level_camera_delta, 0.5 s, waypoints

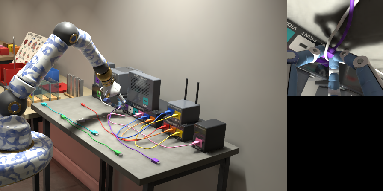R -86 610 1879, 36 87 35, -72 2 70, 8, tips 0 -26 145, 2 1 145, -6 1 147. Base. Camera 653, 2 28 96, 100 -6 0

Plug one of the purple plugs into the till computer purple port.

R504501503500500500530t500531483i465480462m540479457 B500500500
